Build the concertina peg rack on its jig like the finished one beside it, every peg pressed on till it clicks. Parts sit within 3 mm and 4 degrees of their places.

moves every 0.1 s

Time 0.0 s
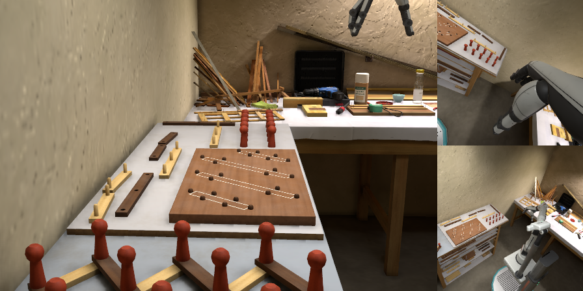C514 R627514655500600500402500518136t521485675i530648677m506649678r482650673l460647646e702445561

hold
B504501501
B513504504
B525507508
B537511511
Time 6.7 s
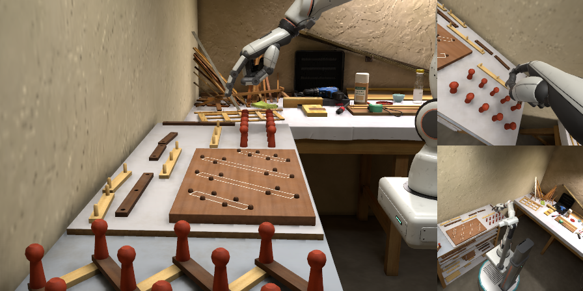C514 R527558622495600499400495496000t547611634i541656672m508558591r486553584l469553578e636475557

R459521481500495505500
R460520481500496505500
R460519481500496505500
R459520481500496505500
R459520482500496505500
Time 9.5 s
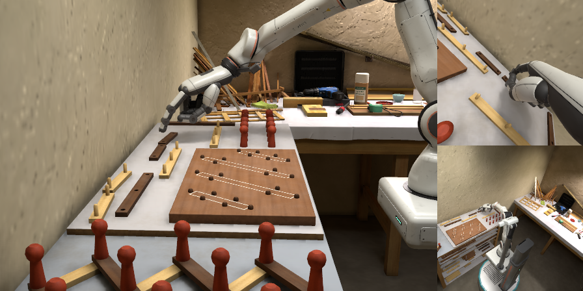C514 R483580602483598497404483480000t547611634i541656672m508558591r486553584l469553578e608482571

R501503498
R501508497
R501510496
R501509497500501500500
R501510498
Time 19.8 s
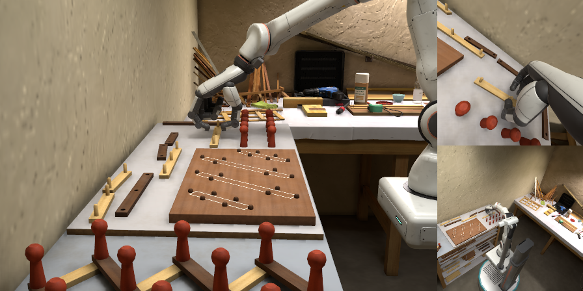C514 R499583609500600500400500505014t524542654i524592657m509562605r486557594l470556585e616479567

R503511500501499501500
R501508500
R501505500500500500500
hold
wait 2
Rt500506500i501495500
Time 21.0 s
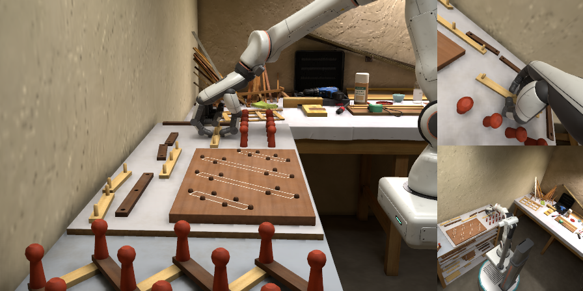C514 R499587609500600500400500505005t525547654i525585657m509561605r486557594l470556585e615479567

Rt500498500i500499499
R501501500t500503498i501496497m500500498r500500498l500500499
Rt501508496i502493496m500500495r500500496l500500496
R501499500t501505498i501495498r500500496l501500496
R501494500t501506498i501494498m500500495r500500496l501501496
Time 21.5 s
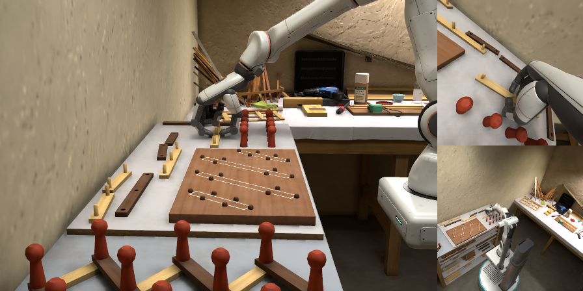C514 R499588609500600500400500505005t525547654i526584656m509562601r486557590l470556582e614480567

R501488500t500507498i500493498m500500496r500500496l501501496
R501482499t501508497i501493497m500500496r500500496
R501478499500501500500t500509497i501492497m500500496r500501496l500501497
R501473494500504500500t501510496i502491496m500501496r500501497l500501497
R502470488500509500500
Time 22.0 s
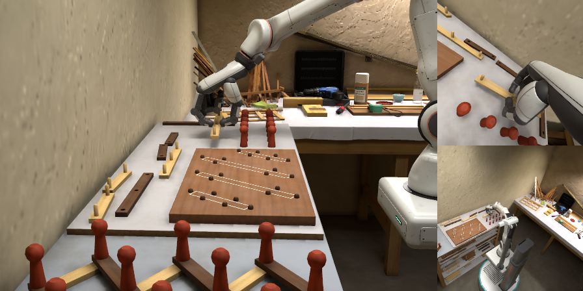C514 R499578608500600500400500508005t524547655i525584657m509562595r486557585l470557577e618478565

R504469480500513500500t502512495i502489495m500501497r499501497l500501497
R505468477500516500500
R504471475500518500500i502488495m500501497r500502498l500501498
R504477475500518500500
R504485475500517500500t502513494m500501498r500502498l500501499
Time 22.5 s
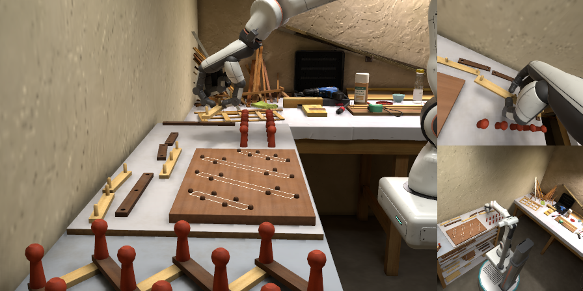C514 R501563596499600500407499537005t524547655i526583658m509564591r486559581l469559573e630476557

R505490475500518500500
R504495475500518499500
R504498476500517499500m500500499r499501499
R504501476500517499500
R505501475500518500500
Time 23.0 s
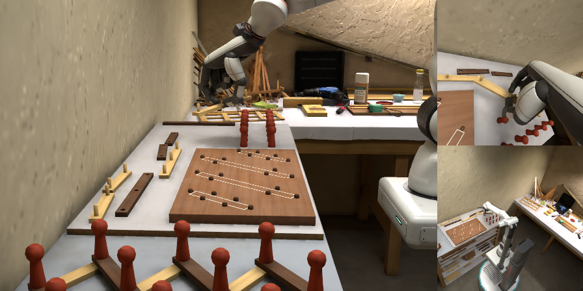C514 R503560583498600500425499566006t524547655i526584658m509564589r485560580l469560573e633475554

R504501475500518500500
R504501476500518499500
R504501476500518499500
R504500475499518499500
R505502475499518499500
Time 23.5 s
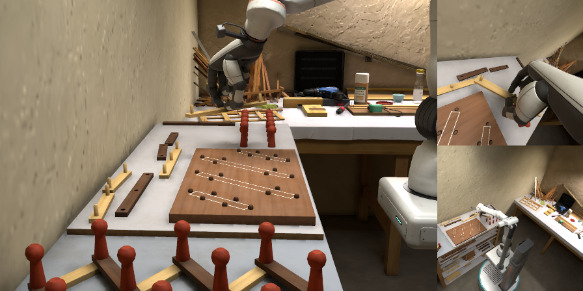C514 R505560570497600501452498588006t524547655i526584658m509564589r485561580l469560573e628476553

R505504476499517499500
R505506476499517499500
R505507476499518499500
R505509475499518499500
R505511476499518499500
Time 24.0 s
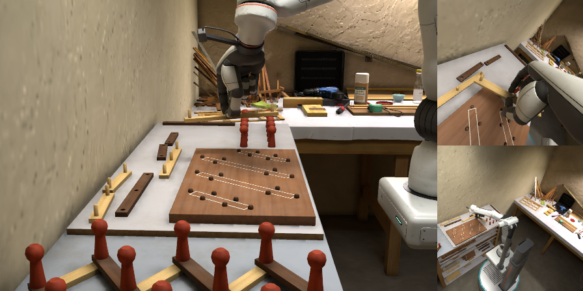C514 R507563557496600502484498599006t524547655i526584658m509564589r485561580l469560573e618478549

R505512476499518498500
R505513476499518498500
R505513475499518499500
R505512477499517499500
R505512476499517499500
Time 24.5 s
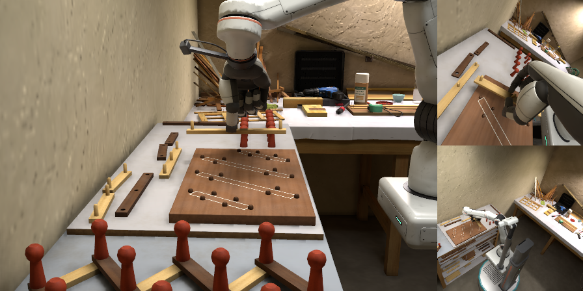C514 R510569544497600503518498598006t524547655i526584658m509564589r485561580l469560573e606482542

R505512477498518499500
R505512476498518500500
R506512476499518500500
R506512477499518499500
R505511478498517499500
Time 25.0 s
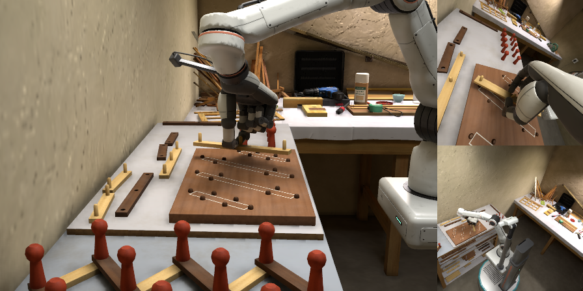C514 R512575530497600503550498586006t524547655i526584658m509564589r485561580l469560573e595489536

R504508483498513500500
R504506488499509500500
hold
R501500499
R501499501499500500500
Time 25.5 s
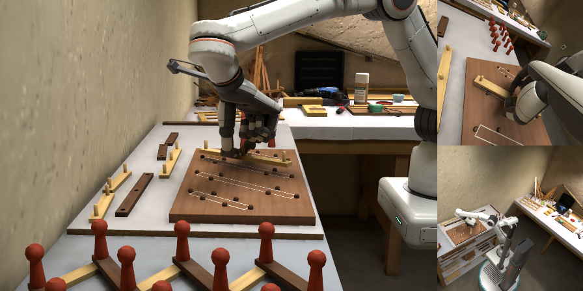C514 R513578525498600503562499578006t524547655i526584658m509564589r485561580l469560573e591492533

hold
hold
hold
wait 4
R501499502
hold
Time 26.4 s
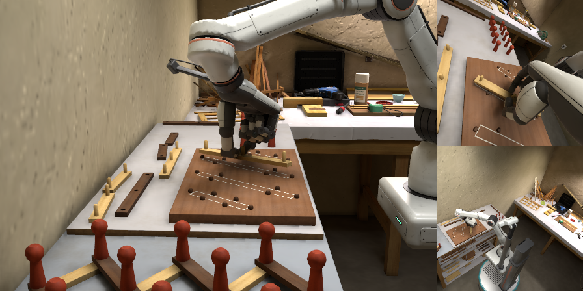C514 R513578525498600503562499578006t524547655i526584658m509564589r485561580l469560573e591492534

hold
Rt503513494i501489494r500501499l501500499
hold
hold
hold
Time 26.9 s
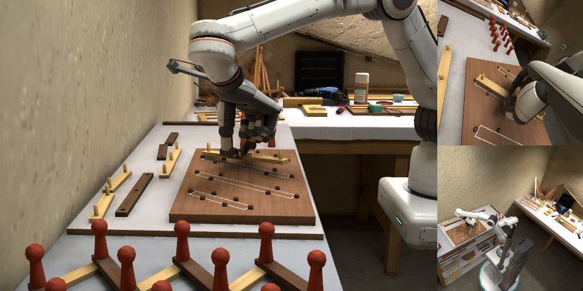C514 R513578525498600502562499578006t526547655i525584658m509564589r486561579l469560572e591492534

hold
hold
R502501500502498502500
R503503499504496504500
R504503498505496504500
R504502498504496504500
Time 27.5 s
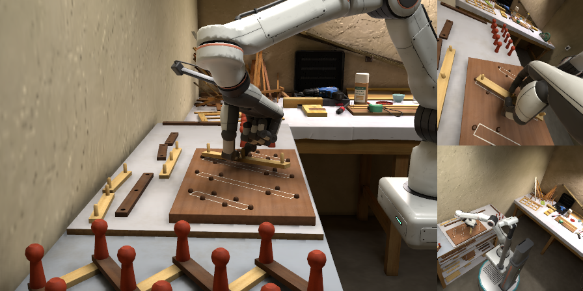C514 R514579525494600507559498581006t526547655i525584658m509564589r486561579l469560572e593491533

R503504500
R502505501501499501500
R501506501
R501505500
R501503501
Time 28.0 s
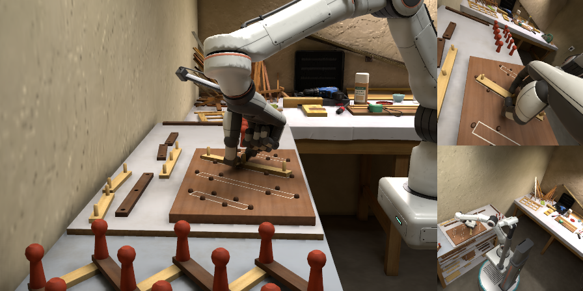C514 R514582524491599510557497582006t526547655i525584657m509564589r486561579l469560572e594491532

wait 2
R501501501t500507497i501494497
Rt500501500i500499500
Rt500499500i500501500
R501500501t500498500i500502500
Rt500497500i500503500
R500497501t500496500i499504500
R501491501t499495500i499507500m500499506r500498505l501498505
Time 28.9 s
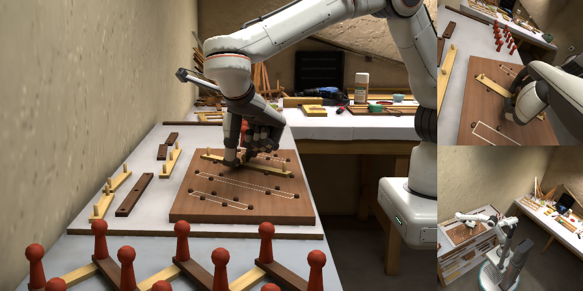C514 R514583524491599509557497582010t526544655i525587657m509564589r486561579l469560572e594491532

R499485503t499497500m500499508l500498504
R489483508499496499500m500499508r500497510l501497508
R476483515499491498500i500501499m500500509r500499506l500499505
R465486520498486497500m500499508r500500505l500500505
R457488524498483497500t499501500m500499507r500500503l500500502
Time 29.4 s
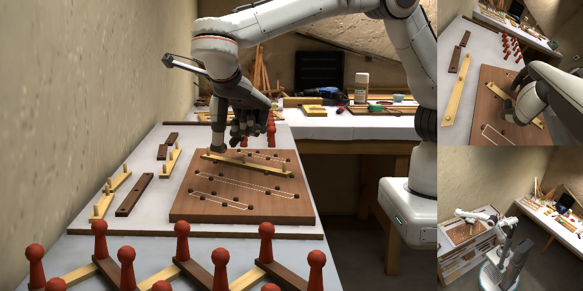C514 R504575529493600506546497589015t525541655i524592656m509562602r486558589l469557580e591492533

R454492526498482497500m500500503r500500503l501500502
R453497526498482497500r500500503l501500502
R454505526498482497500m500500501r500499502l501500502
R457513524498483498500r500499502
R467515518498487500500l501499501
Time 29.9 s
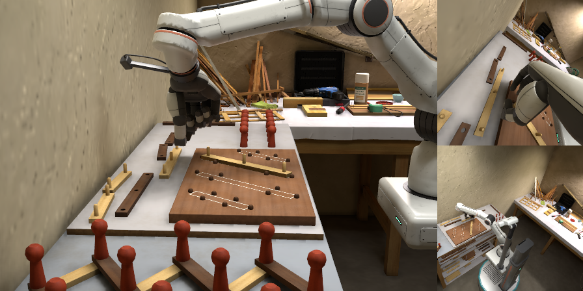C514 R480576542501600501515499599014t524542655i524592656m509562605r486557593l470557583e578501537

R478513512498491501500
R489507507l500499501
hold
hold
hold
